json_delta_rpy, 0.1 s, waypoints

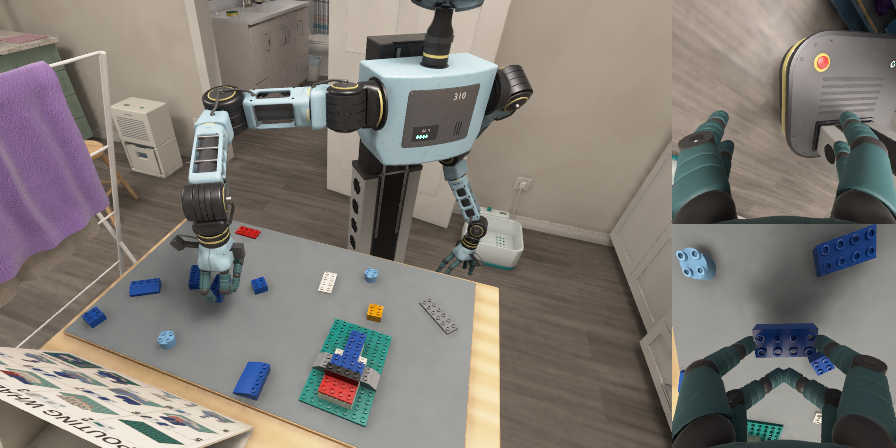R 259 -572 904, 0 0 -100, -89 45 0, 56, tips 18 -35 130, 19 38 131, -19 5 124, -19 -5 124. L 58 268 469, 0 -17 -98, 0 -98 17, 112, tips 19 66 131, 19 -66 131, -19 -66 131, -19 66 131. Base. Camera 828 -550 1499, -73 29 -62, 35 94 3

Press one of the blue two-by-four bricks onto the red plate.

{"right": {"position": {"x": 123.7, "y": 59.4, "z": 17.1}, "rotation": {"roll": -0.1, "pitch": 0.3, "yaw": -46.0}, "grip": 0.37, "thumb": {"thumb_x": 0.2, "thumb_y": 35.0, "thumb_z": -11.7}, "index": {"index_x": 0.0, "index_y": -52.2, "index_z": -23.0}, "middle": {"middle_x": 0.0, "middle_y": -15.9, "middle_z": -9.7}, "ring": {"ring_x": 0.0, "ring_y": 15.9, "ring_z": -9.7}}, "left": {"position": {"x": 0.7, "y": -0.2, "z": 0.0}, "rotation": {"roll": 0.0, "pitch": 0.1, "yaw": 0.0}, "index": {"index_x": 0.0, "index_y": -0.1, "index_z": 0.0}, "middle": {"middle_x": 0.0, "middle_y": -0.1, "middle_z": 0.0}, "ring": {"ring_x": 0.0, "ring_y": 0.1, "ring_z": 0.0}}, "base": {"forward": 0.1, "left": 0.0, "turn_left": 0.0}}
